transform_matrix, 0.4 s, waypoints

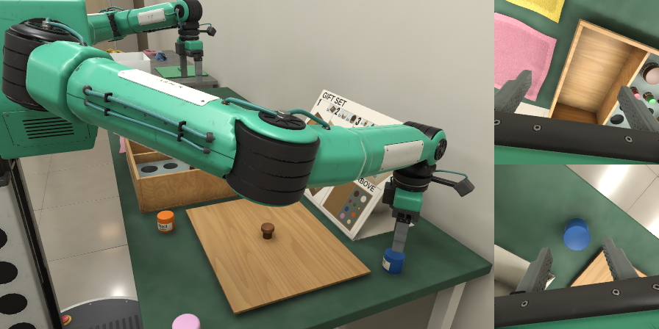R 687 -449 86, 1 -1 -100, -71 -71 0, 65. L 449 330 280, 0 0 -100, 17 -99 0, 110. Base. Camera 150 -920 544, 34 84 -42, 93 -37 1
right matrix: 0.708 -0.706 0.005 0.687 -0.706 -0.708 -0.010 -0.449 0.011 0.003 -1.000 0.086; gripper: 0.065
left matrix: 0.986 0.167 -0.002 0.449 0.167 -0.986 0.000 0.330 -0.002 0.000 -1.000 0.280; gripper: 0.110
base: 0.000 0.000 0.000

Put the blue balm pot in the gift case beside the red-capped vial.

right matrix: 0.702 -0.712 0.004 0.687 -0.712 -0.702 -0.010 -0.449 0.010 0.004 -1.000 0.081; gripper: 0.062
